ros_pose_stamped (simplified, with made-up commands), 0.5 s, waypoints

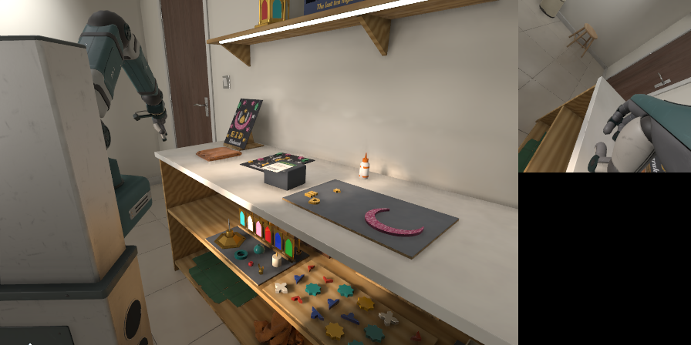R 739 59 126, 8 -21 -97, 93 36 0, 8, tips 18 31 107, 18 64 108, 6 43 74. Base. Camera -483 -362 379, 95 0 -32, -1 -100 -2
pose: {position: {x: 0.7392, y: 0.0592, z: 0.1256}, orientation: {x: 0.561, y: 0.820, z: -0.064, w: 0.092}}
gripper: {position: 0.0077}
thumb: {thumb_x: 0.0178, thumb_y: 0.0307, thumb_z: 0.1066}
index: {index_x: 0.0177, index_y: 0.0636, index_z: 0.1079}
middle: {middle_x: 0.0063, middle_y: 0.0431, middle_z: 0.0737}
base: {forward: 0.0000, left: 0.0000, turn_left: 0.000}

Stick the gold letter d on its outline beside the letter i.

pose: {position: {x: 0.7395, y: 0.0590, z: 0.1252}, orientation: {x: 0.560, y: 0.821, z: -0.064, w: 0.092}}
gripper: {position: 0.0079}
thumb: {thumb_x: 0.0177, thumb_y: 0.0312, thumb_z: 0.1060}
index: {index_x: 0.0182, index_y: 0.0632, index_z: 0.1083}
middle: {middle_x: 0.0062, middle_y: 0.0433, middle_z: 0.0730}
base: {forward: -0.0832, left: 0.0000, turn_left: -0.001}
